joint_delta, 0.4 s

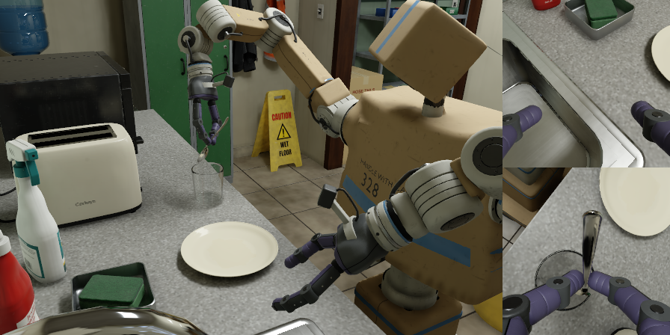R joints -16 133 35 93 -72 61 95, 365 -346 172, 5 43 -90, 81 51 29, 1, tips 0 -9 146, 0 8 146. L joints 142 50 -117 128 -42 -1 -136, 448 162 140, 57 -49 -66, -64 -77 1, 76, tips 0 46 146, 0 -46 146. Torso joints 404. Camera 719 584 531, -41 -82 -40, -90 44 1

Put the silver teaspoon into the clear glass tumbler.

R514506454491507546532499t500506498i500492496 L501500500499500500500501t500500500i500500500
